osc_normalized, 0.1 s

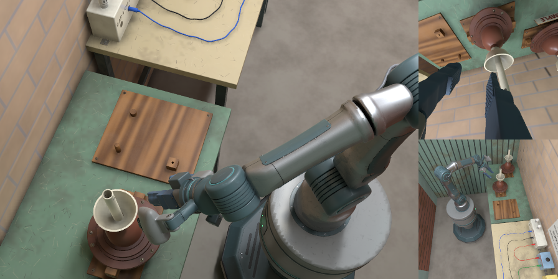R 430 184 1084, 63 -8 -77, 48 82 30, 48. Camera 270 490 2063, 8 -43 -90, -97 -24 3

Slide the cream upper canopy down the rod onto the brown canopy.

[0.000, 0.000, 0.000, 0.000, 0.000, 0.000, -0.07]
